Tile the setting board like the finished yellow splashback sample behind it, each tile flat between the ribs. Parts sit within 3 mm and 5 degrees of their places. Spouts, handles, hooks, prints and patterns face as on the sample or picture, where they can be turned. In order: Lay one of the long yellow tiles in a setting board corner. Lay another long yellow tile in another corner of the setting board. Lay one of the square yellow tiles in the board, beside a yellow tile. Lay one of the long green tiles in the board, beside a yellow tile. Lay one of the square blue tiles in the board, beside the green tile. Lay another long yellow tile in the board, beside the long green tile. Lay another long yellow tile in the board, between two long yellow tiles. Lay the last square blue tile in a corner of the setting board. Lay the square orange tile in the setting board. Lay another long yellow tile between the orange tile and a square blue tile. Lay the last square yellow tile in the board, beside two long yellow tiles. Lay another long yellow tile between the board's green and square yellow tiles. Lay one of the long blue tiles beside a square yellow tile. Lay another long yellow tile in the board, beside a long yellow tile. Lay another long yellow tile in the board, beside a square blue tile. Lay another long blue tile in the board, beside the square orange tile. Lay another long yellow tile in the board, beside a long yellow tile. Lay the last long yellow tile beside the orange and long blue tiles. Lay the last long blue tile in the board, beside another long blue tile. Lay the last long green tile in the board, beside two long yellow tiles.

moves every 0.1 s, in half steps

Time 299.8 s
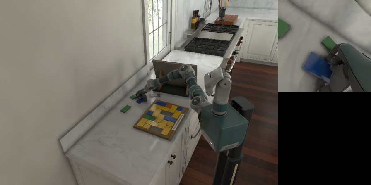C533 R491776637500600500424500565033t515514609i515580610m506544574r490540566l478539560e579688597

R501506496
hold
hold
Rt501505497i501495497
hold
Rt501505498i501495498
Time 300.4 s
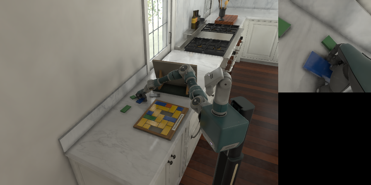C533 R491777637500600500424500565028t516517607i516577608m506544574r490540566l478539560e579688597

Rt499498501
R503498495t500505499i501495499m500500499r500500499l500500499
Rt501511498i502490497m500500497r500500497l501500497
Rt502516496i502487495
Rt501514497m500500497r500500497l501501497
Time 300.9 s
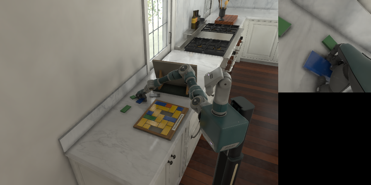C533 R491777637500600500424500565025t516519606i517575607m506544572r490540563l479539557e579688597

R502488498t501514496i502486495m500500497r500500497l501501497
R502472498i502486496m500500497
R503450495502502500500m500500497r500500497l500500498
R508430490502506500500t501514496m500500497l500500498e526486498
R519428477502514500500m500500497r500501497l500500498e534478496
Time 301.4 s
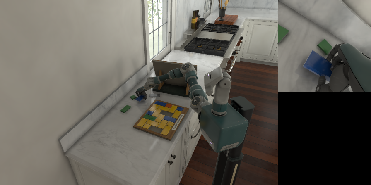C533 R491768636500600501425500567025t517520607i516575607m506544567r490540559l479540553e583685597

R534440461502524498500e536472494
R544462449503532495500m500500497r500501498l500501499e525470492
R545484447503536493500e519480494
R545498447503536493500
R545500447503536493500m500501499r500501499l500501499
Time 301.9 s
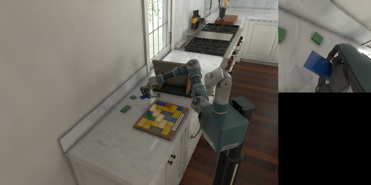C533 R502759624504600503447500585025t517520607i516575607m507544563r490541557l478541552e591678595

R547500444503538493500
R547502444503538493500
R545502445500536492500e494502501
R545502445500536492500e490506502
R545502445500538492500e488504503
